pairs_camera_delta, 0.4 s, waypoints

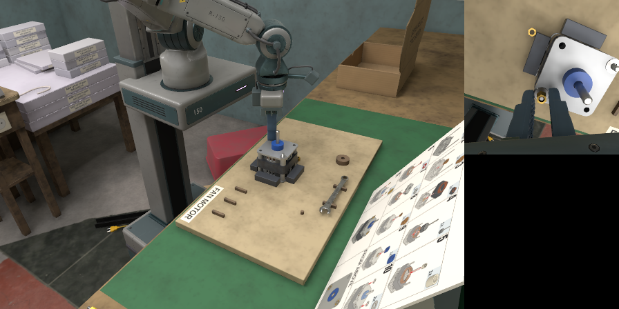R 96 -52 872, 6 84 55, -11 55 -83, 15. Camera 545, -5 -83 -55

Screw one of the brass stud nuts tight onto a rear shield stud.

position x=-1 y=+0 z=+0 rotation rx=+0.0 ry=+0.4 rz=+0.3 grip=-15
